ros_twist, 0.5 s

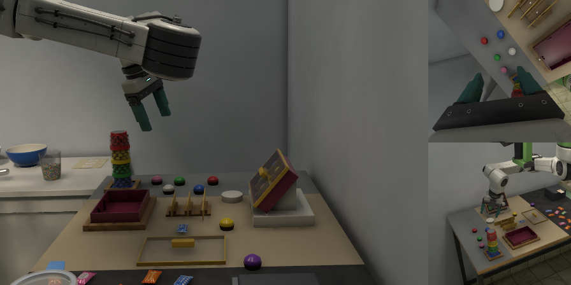R 605 293 200, 26 20 -94, -51 -80 -31, 74. Base. Camera 763 -892 403, -1 97 -22, 100 0 -3

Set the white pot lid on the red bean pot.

twist: {linear: {x: 0.180, y: -0.080, z: -0.035}, angular: {x: -0.25, y: -0.48, z: 0.36}}
gripper: {position: 0.074}
cmd_vel: {linear: {x: 0.000, y: 0.000}, angular: {z: 0.000}}
